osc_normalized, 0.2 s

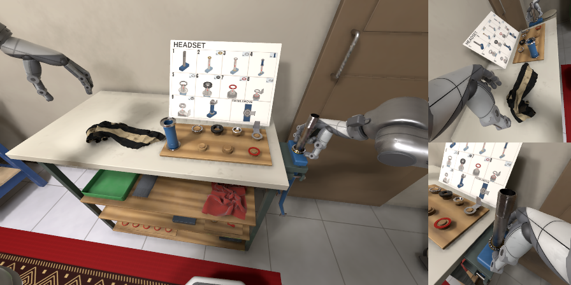R 546 -241 19, -8 43 -90, 98 18 0, 32, tips 14 17 124, 16 84 125, 7 47 79, -11 44 71. L 554 481 177, 0 0 -100, -64 77 0, 81, tips 11 -2 134, 25 -100 136, 7 -100 135, -11 -100 131. Base. Head 5 42. Camera 137 8 390, 74 7 -67, 9 -100 0

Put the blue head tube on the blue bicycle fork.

[-0.001, 0.001, 0.010, 0.000, 0.000, 0.000, 0.38, 0.000, 0.000, 0.000, 0.000, 0.000, 0.000, 0.000, 0.002, 0.009, 0.000, 0.000, 0.000, 0.000, 0.000, 0.000, 0.000, 0.000, 0.000, -0.57, 0.000, 0.000, 0.000, 0.000, 0.000, 0.000, 0.000, 0.000, 0.000, 0.000, 0.000, 0.000, 0.000, 0.000, 0.000, 0.000, 0.000]
